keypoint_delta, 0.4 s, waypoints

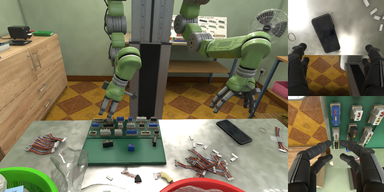R -147 420 560, -41 91 -2, 5 0 -100, 17, tips 19 -17 146, 18 17 146, -18 17 147, -18 -16 146. L 380 373 550, 0 100 0, -100 0 -5, 126, tips 18 74 147, 18 -74 147, -18 -74 147, -18 74 147. Base. Camera 490, 2 51 86, 100 -4 0

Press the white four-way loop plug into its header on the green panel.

R500500499501500493500500509t500504500i500496500m500494499r500505500 L500500500 B500500500
